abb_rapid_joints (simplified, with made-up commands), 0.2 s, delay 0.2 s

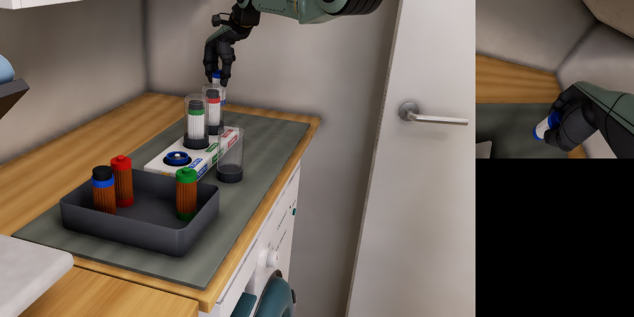R joints 21 52 36 3 -51 -4, 844 -257 142, 0 0 -100, 95 -30 0, 28, tips 20 31 149, 30 78 150, 8 78 150, -13 52 67. Torso joints 825. Camera -35 692 474, 59 -70 -41, -75 -66 4
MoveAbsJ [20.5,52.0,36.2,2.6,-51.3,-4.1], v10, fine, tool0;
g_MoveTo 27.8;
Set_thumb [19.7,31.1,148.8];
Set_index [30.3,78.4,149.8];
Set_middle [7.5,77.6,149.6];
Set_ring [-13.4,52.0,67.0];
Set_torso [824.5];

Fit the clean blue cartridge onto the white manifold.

MoveAbsJ [20.7,50.5,46.3,4.1,-59.9,-6.6], v300, fine, tool0;
g_MoveTo 12.8;
Set_thumb [20.7,48.9,144.6];
Set_index [29.4,71.5,148.0];
Set_middle [7.3,68.7,146.0];
Set_ring [-13.4,51.2,67.4];
